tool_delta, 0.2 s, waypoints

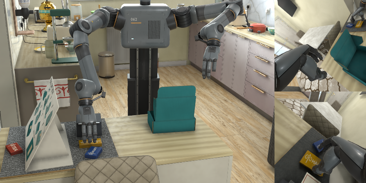R -208 743 1466, -3 100 8, 21 8 -97, 63, tips 17 7 124, 27 87 125, 6 87 125, -16 87 121. L 335 510 1651, 0 100 -1, 27 1 96, 44, tips 17 -17 124, 26 -77 124, 6 -77 125, -13 -40 67. Base. Camera 1686, 0 34 94, 100 0 0

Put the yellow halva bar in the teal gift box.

R500496521500500500500t500500500i500500500m500500500r500500500 L501500500500500500499t500500500i500500500r500500501 B500500500
